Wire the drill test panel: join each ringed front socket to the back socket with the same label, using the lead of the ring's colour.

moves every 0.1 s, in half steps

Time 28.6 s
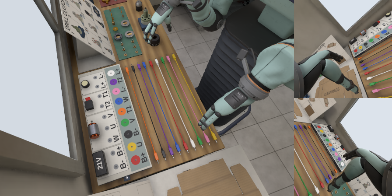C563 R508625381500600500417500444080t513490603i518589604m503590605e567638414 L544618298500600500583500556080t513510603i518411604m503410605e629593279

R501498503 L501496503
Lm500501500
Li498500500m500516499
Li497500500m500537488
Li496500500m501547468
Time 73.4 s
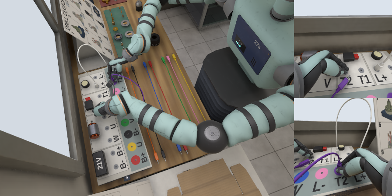C563 R457674364481572433403497524000t515531604i513549606m506538552e513637457 L447674332479575563581477554000t508461603i517460605m505463562e542626285

Lt502501500i501499500
Lt502499500i501501500
Lt502497499i501503499m500500498
L505492497t502499500i500502500m500500499
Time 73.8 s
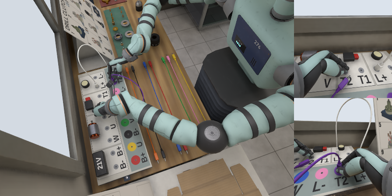C563 R457674364481572433403497524000t515531604i513549606m506538552e513637457 L447674332479575563581477554000t508460603i519460605m505463561e542626285

L508482494499504504500t501507501i499496501
L511472493496510507500t501514501i498488501m500500501
L514464490491514510500t502516501i499484501m500500502
L515466492487520515500i499487500
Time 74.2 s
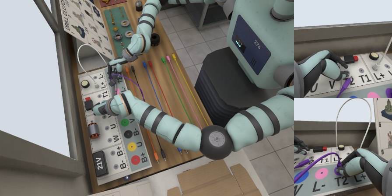C563 R457674364481572433403496524000t515531604i513549606m506538552e513637457 L449668330479577561586485548004t510473604i517449606m505463562e544623280

L514474496486526519500i498492500
L511482497486526519500t501502500
L509486499486526519500
L508490501486526519500t501500500i498500500
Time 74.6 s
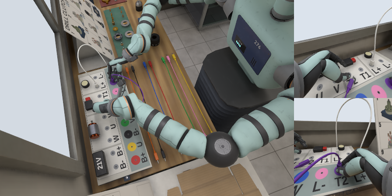C563 R457674364481572433403497524000t515531604i513549606m506538552e513637457 L450665330480580556595503530011t511477604i515444606m505463563e546623276

L510490501486526519500
L510490501485528520500
L510492501485528520500t502500501i499500500
L508492501486526519500
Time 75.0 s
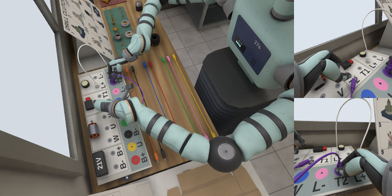C563 R457674364481572433403496524000t515531604i513549606m506538552e513637457 L452664330478584550598520508011t512477604i513444606m505463563e548623273

L508490501486526519500t501500500
L510490501486526519500
L510492501484526518500e501490496
L510494501483526520500e501492498
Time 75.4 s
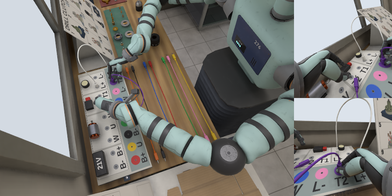C563 R457674364481572433403496524000t515531604i513549606m506538552e513637458 L453662330476586545593534486011t513477604i513444606m505463563e548621271

Rt502528486i506469484 L510494503485526520500e503506499
Rt502526487i506471485 L510494503486528519500
L510494501486528519500
L510494503485526520500
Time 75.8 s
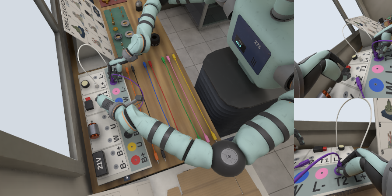C563 R457674364481572433403496524000t515531604i513549606m506538552e514637457 L454662330472587540582544463011t513477604i513444606m505463563e550624270

L510496503483526520500
Rt502528486i507469483 L508496501483528520500
Rt502526487i506470484 L508498501483528520500
L508498501485526520500
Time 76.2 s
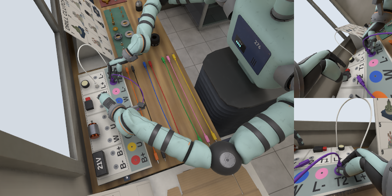C563 R457674364481572433403496524000t515531604i513549606m506538552e513637457 L455662331466587536565549442011t513477604i513444606m505463563e551632272

L508498502485526520500
L508498502484526518500
L508500501484526518500
L506500500485528520500
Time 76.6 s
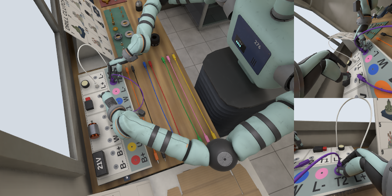C563 R457674364481572433403496524000t515531604i513549606m506538552e514637457 L456662331461586533544549425011t513477604i513444606m505463563e551636274

L506500500485528520500
L506502500484526518500
Rt502528486i506469483 L506502502484526518500
Rt502526487i506470484 L506502502485526520500
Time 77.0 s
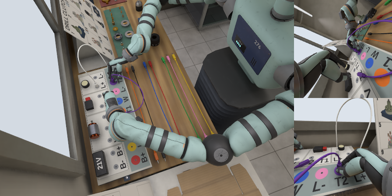C563 R457674364481572433403496524000t515531604i513549606m506538552e514637457 L456663331455583532520544412011t513477604i513444606m505463563e549638278

L506502500485526520500
L506502500484526518500
L506502500484526518500
L506504500486526519500
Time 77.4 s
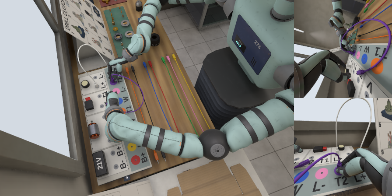C563 R457674364481572433403496524000t515531604i513549606m506538552e514637457 L457664331449580532495534406011t513477604i513444606m505463563e547637282

L506504500486526519500
L506504500483526520500
Rt502528486i506469483 L504504499483526520500
Rt502526487i506470484 L504504499484526518500
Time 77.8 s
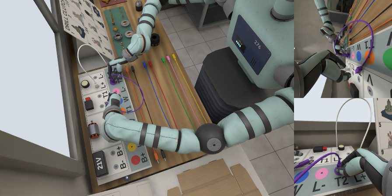C563 R457674364481572433403496524000t515531604i513549606m506538552e514637457 L457666331444576534471520406011t513477604i513444606m505463563e545635286

L506504500484526518500
L506504500486526519500
L504506499486524519500
L503506499487520515500
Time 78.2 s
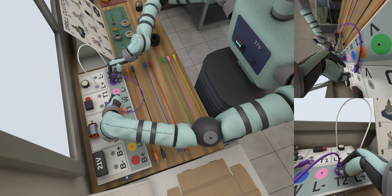C563 R457674364481572433403496524000t515531604i513549606m506538552e513637457 L457668331441572537452505413011t513477604i513444606m505463563e542633290

L504502499491514510500
L507498498496506505500
L507496498499502502500
hold
